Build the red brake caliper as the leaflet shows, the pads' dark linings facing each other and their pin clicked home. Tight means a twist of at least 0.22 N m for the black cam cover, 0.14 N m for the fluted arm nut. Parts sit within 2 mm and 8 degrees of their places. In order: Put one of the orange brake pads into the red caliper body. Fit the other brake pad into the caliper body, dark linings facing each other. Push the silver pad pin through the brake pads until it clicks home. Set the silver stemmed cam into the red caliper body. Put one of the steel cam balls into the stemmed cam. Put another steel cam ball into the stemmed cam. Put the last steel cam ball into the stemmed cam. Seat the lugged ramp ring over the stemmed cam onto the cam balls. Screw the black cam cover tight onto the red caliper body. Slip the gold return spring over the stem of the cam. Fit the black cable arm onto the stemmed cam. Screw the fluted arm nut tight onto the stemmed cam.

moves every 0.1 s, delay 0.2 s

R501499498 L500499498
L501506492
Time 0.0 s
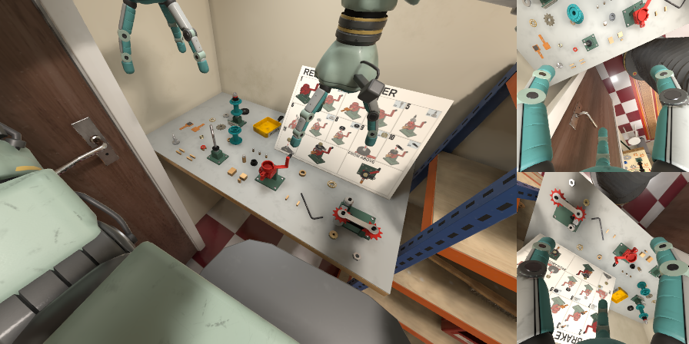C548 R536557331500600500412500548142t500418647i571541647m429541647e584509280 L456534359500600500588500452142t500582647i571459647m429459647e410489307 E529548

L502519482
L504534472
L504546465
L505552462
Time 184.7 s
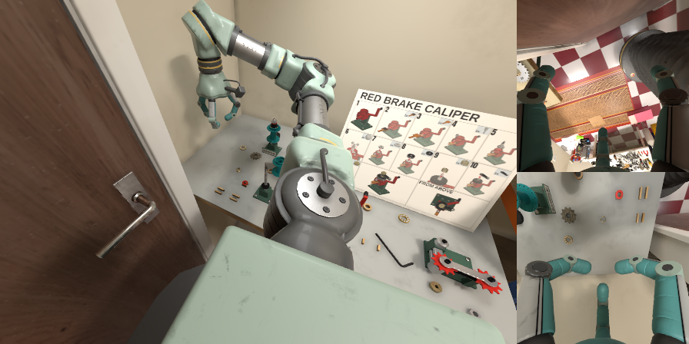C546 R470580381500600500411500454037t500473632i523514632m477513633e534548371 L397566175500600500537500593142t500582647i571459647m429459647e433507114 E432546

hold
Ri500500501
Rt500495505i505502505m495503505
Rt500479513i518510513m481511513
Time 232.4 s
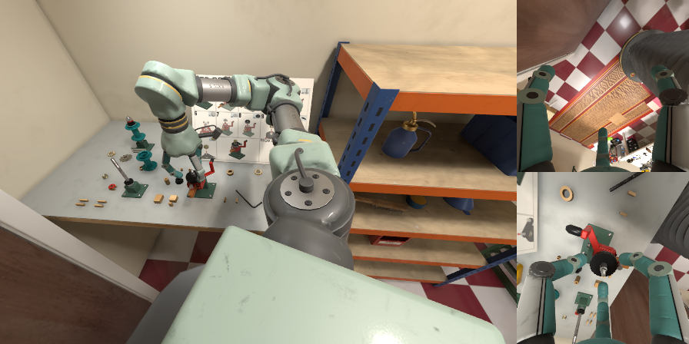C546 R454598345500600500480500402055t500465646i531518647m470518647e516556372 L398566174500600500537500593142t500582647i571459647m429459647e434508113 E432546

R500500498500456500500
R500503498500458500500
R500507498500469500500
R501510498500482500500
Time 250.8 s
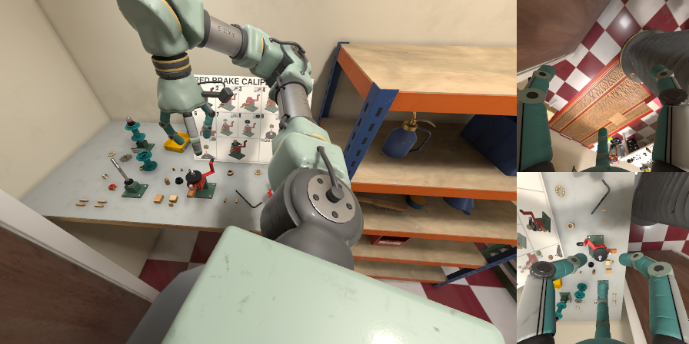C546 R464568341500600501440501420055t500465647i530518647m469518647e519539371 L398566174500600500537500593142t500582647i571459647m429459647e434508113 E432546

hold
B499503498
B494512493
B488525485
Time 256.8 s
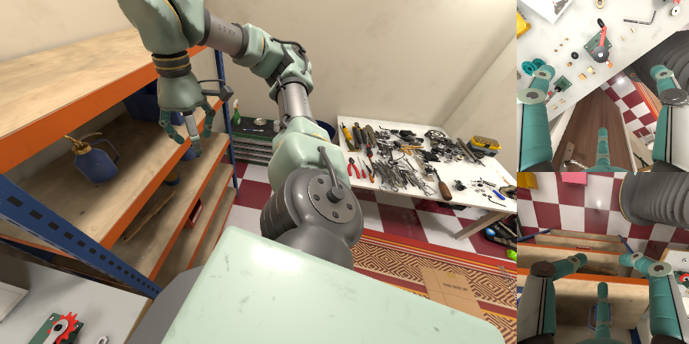C546 R464568342500600500440500420055t500465647i530518647m469518647e519539372 L397566175500600500537500593142t500582647i571459647m429459647e433507114 E432546

E504500
E518500
E541500
E570500
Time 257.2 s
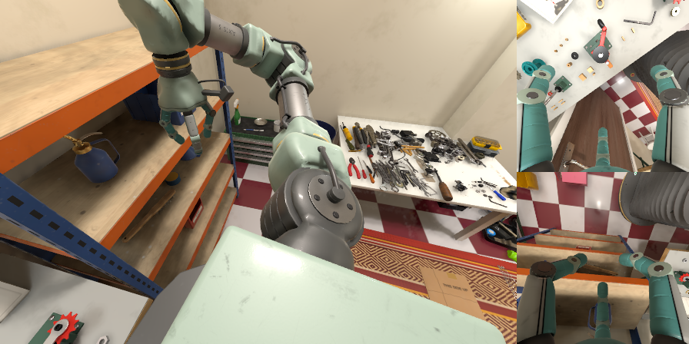C546 R464568342500600500439500421055t500465647i530518647m469518647e520539372 L397566176500600500538500593142t500582647i571459647m429459647e433507115 E432546

E598500
E625500
E647500
E665500
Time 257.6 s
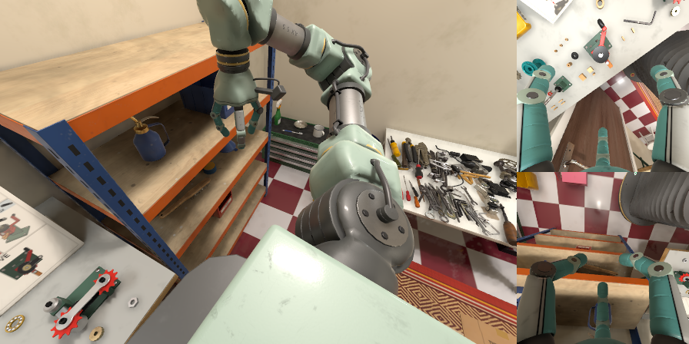C546 R505568348500600500416500446055t500465647i530518647m469518647e567539357 L385566214500600500567500574142t500582647i571459647m429459647e398507145 E452546

E677500
E684500
E685500
E679500
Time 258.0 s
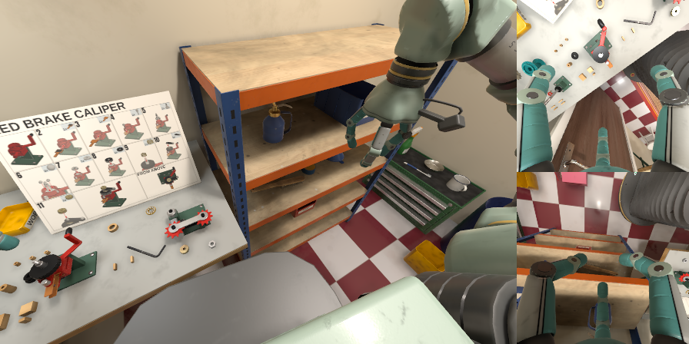C546 R579568318500600500401500512055t500465647i530518647m469518647e633539285 L402566292500600500599500514142t500582647i571459647m429459647e367507230 E492546

E667500
E650500
E629500
E603500
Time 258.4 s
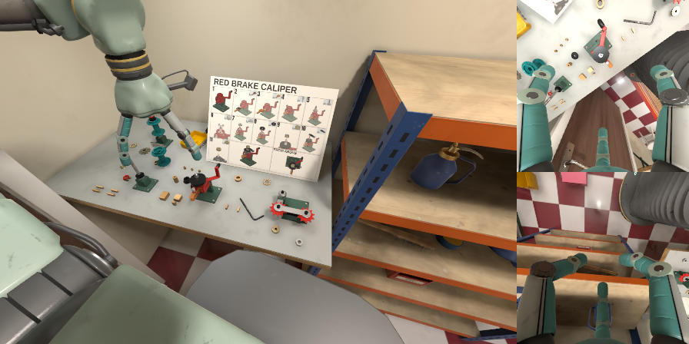C546 R618568245500600500433500574055t500465647i530518647m469518647e637539185 L466566341500600500584500446142t500582647i571459647m429459647e400507317 E532546

E573500
E543500
hold
hold
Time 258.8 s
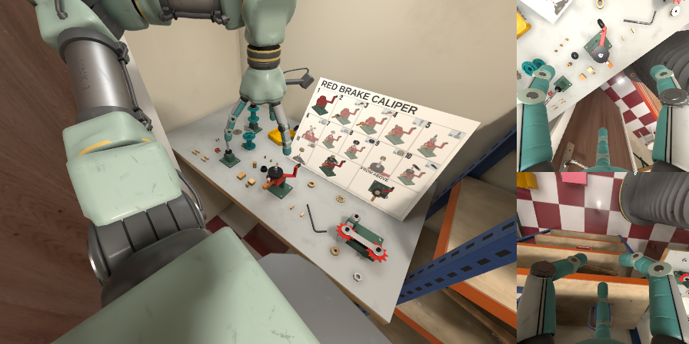C546 R616568202500600500464500593055t500465647i530518647m469518647e612539139 L509566346500600500560500420142t500582647i571459647m429459647e438507347 E553546

hold
hold
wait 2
L491499514t500495500i496503500m504503500
L482499529t500488500i489506500m511506500
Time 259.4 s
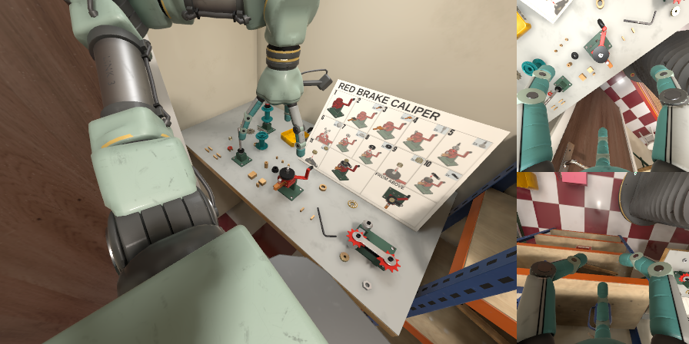C546 R615568199500600500466500594055t500465647i530518647m469518647e610539136 L512566346500600500557500418142t500582647i571459647m429459647e441507349 E555546

L473502546500501500500t500488500i490506500m510506500
L468505555t500491500i491505500m509505500
L465508559500502500500t500494500i490505500m510505500
L465510561t500495500i490505500m510505500e483520501
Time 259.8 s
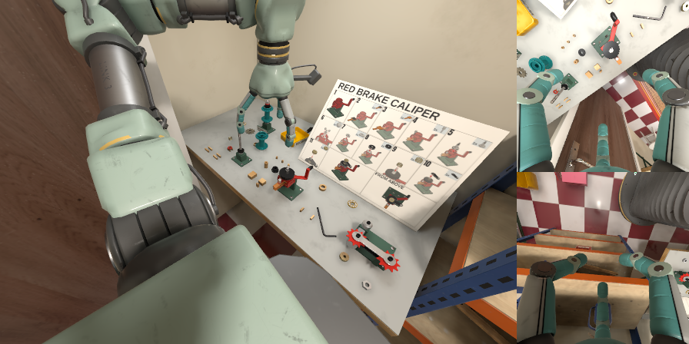C546 R615568199500600500466500594055t500465647i530518647m469518647e610539136 L506567357500600500557500418121t500569647i559466647m441466647e435512349 E555546

L464511561501502501500t500495500i491505500m509505500e487518502
L465511561501502501500t500493500i491506500m509506500
L464511561501503501500t500492500i490506500m510506500
L464511561t500492500i490506500m510506500
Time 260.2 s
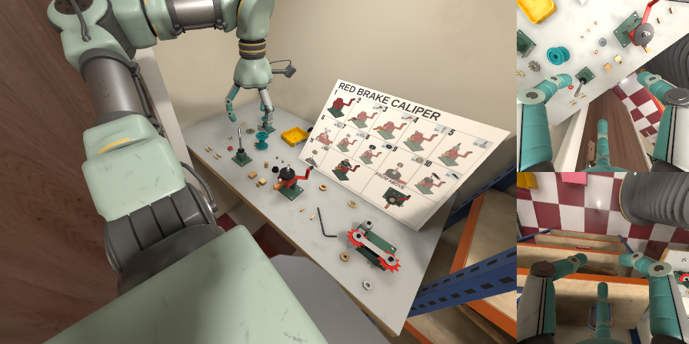C546 R615568199500600500466500594055t500465647i530518647m469518647e610539136 L497570374501600500555499417102t500563647i549471647m451471647e431517349 E555546

L464511561501503501500t500492500i490506500m510506500
L464512560t500492500i490506500m510506500e510506508
L465516559501502501500t500492500i489506500m511506500
L467523557501502500500t500489500i489506500m511506500
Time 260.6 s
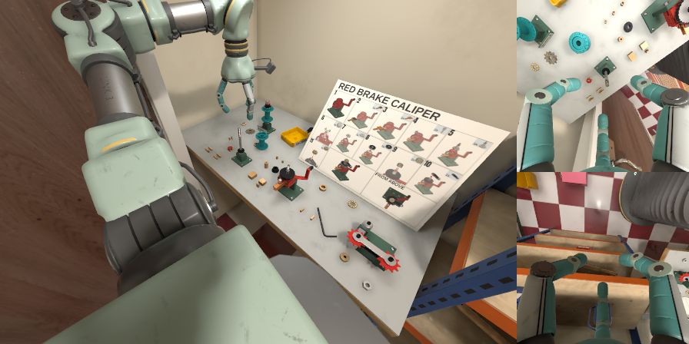C546 R615568199500600500466500594055t500465647i530518647m469518647e610539136 L485574396500600499553499415073t500551647i536479647m464479647e431520350 E555546

L470532552501502500500t500488500i489506500m511506500
L473541546501502500500t500488500i490506500m510506500
L477551537501502500500t500487500i495503500m505503500
L482558529501502500500t500487499i496503499m504503499
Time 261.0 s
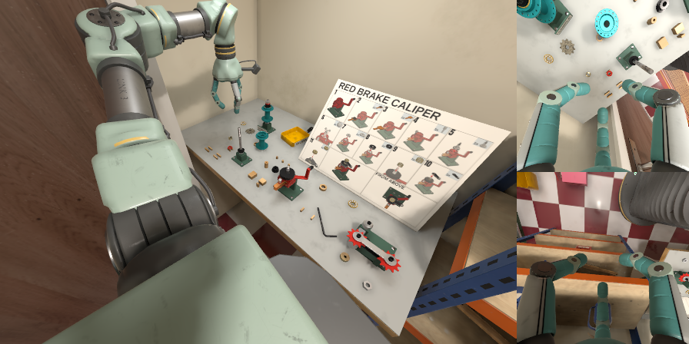C546 R615567199500600500466500594055t500465647i530518647m469518647e610539136 L475583413500600499551499414044t500537647i523486647m477486647e436524354 E555546

L487561519t500497499i496503499m504503499
L492561512t500492496i487508494m513508494
L495553505501501500500t500499499i498501499m502501499
L498543501t500491498i492504496m508504496
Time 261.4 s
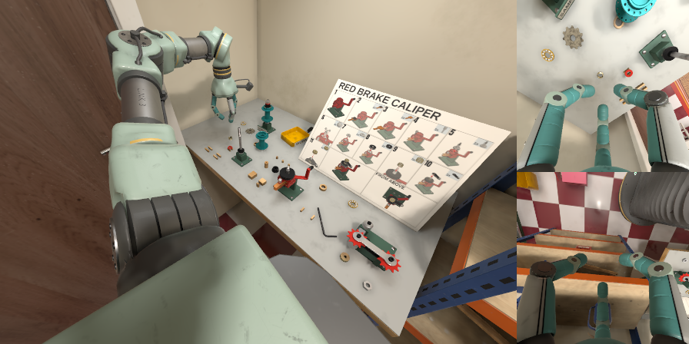C546 R615567199500600500466500594055t500465647i530518647m469518647e610539136 L471602421500600500549500413026t500526645i516491645m484491645e439533359 E555546

L499526499t500487496i487507493m513507493
Lt500502502i506497503m494497503
Lt500504503
hold
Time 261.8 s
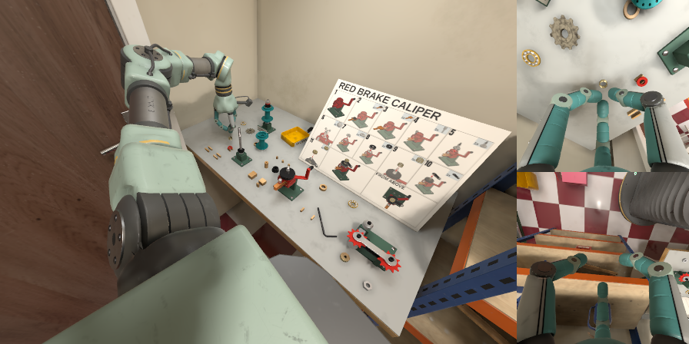C546 R615567199500600500466500594055t500465647i530518647m469518647e610539136 L470613422500600500549500413005t500515642i507496641m493496641e440537360 E555546

Lt500501501
hold
hold
L500506498
L501514498
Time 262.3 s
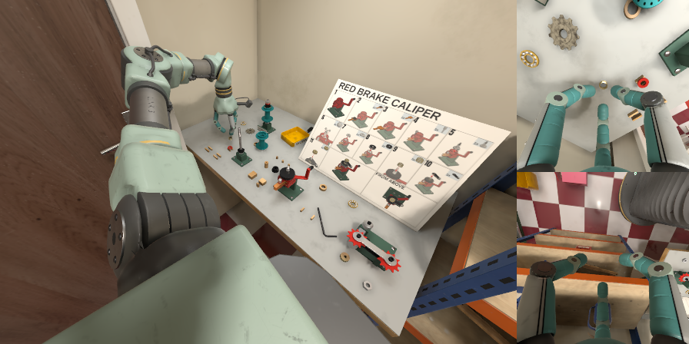C546 R615567199500600500466500594055t500465647i530518647m469518647e610539136 L470613422500600500549500413028t500522646i519490647m481490647e440538360 E555546

L501520497
L501521498
L500517498
L500513498500500500500
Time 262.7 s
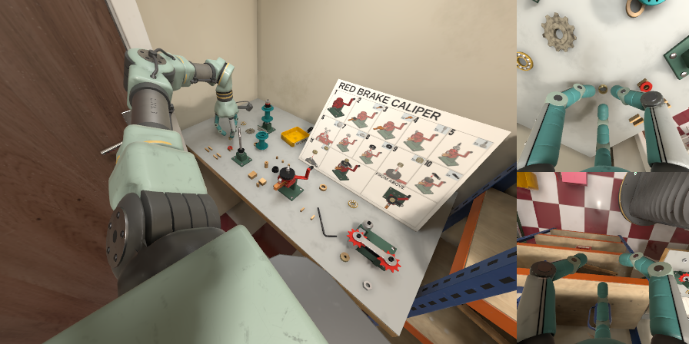C546 R615567199500600500466500594055t500465647i530518647m469518647e610539136 L470618422500600500549500413028t500522646i519489647m481489647e440539360 E555546

L499508498
hold
hold
Li500499500m500499500
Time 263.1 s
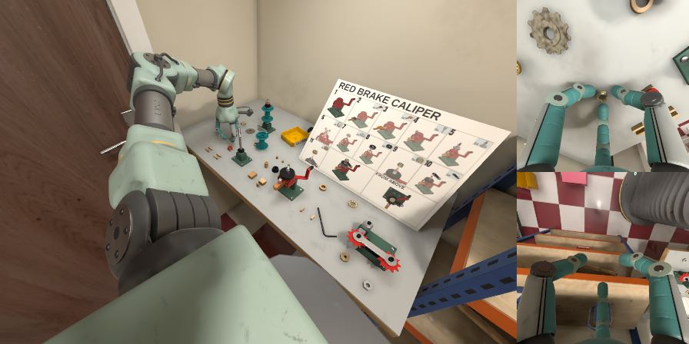C546 R615567199500600500466500594055t500465647i530518647m469518647e610539136 L470622422500600500549500413028t500522646i519490647m481490647e441541361 E555546

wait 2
Lt500495500i496502500m504502500
hold
L499500499t500495500i496502500m505502500
Lt500495500i496502500m505502500
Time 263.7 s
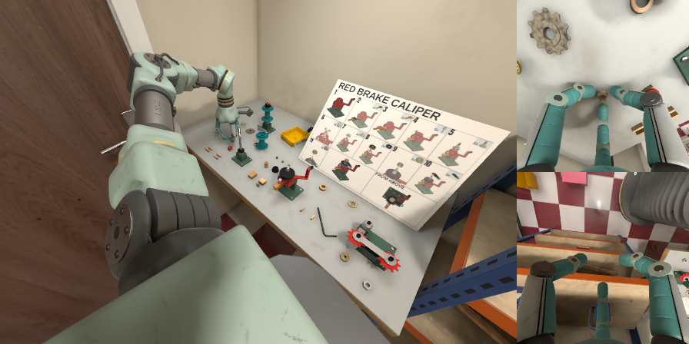C546 R615567199500600500466500594055t500465647i530518647m469518647e610539136 L470622422500600500549500413023t500519646i517490647m483490647e441541361 E555546

Lt500495500i496502500m504502500
Lt500495500i496502500m504502500
Lt500495500i495502500m505503500
Lt500498499i496502498m504502498
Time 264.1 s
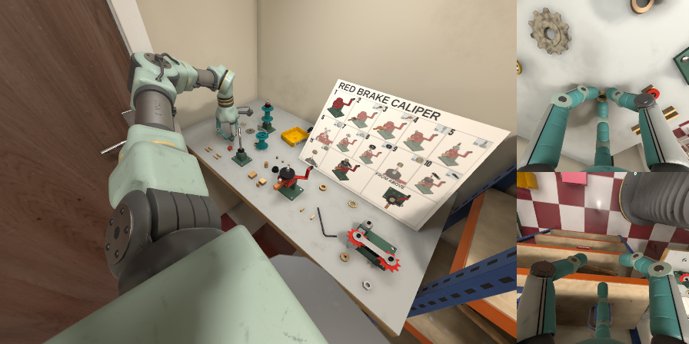C546 R615567199500600500466500594055t500465647i530518647m469518647e610539136 L471622422500600500549500413014t500514647i514492647m486492647e441541361 E555546

Lt500495497i492505495m508504495
Lt500494496i491505494m509505494
Li492505496
Lm508504496
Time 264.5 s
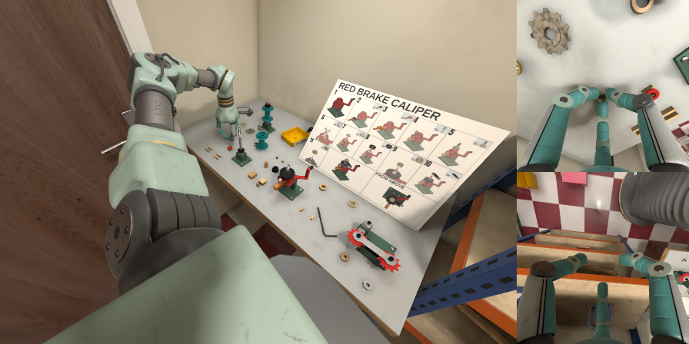C546 R615567199500600500466500594055t500465647i530518647m469518647e610539136 L471622422500600500549500413012t500513646i513493646m487493646e442541361 E555546

hold
hold
L499495499
L499489499
L500481498e497496499
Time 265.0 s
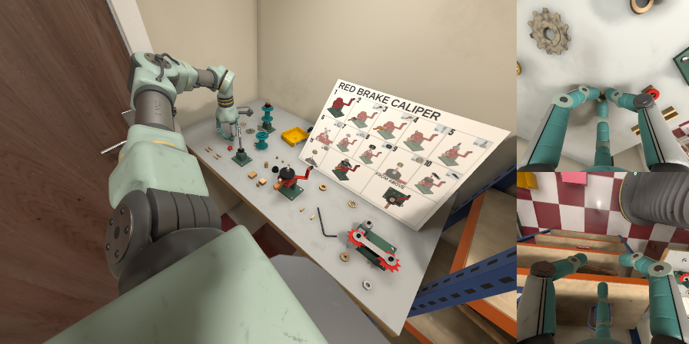C546 R615567199500600500466500594055t500465647i530518647m469518647e610539136 L470622422500600500549500413012t500513646i513493646m488493646e441541361 E555546

L502474496e495493497
L509465489500502500500e493489496
L520459482500503500500e494485495
L534457476500505500500
